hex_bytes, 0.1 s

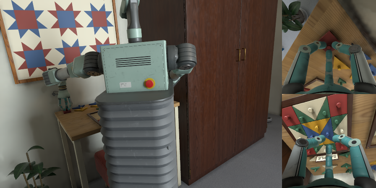R -6 363 1385, 0 100 0, -99 0 15, 22, tips 0 -19 146, 16 9 146, -16 9 146. L -614 430 1385, 0 100 0, -28 0 96, 17, tips 0 17 146, 14 -8 146, -14 -8 146. Base. Camera 462, -2 26 97, 100 9 0

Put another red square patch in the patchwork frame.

800800800800800800D858008008008008008008008008007FA7FF805800800800EE78007ED8007E780A80281980A801800800800
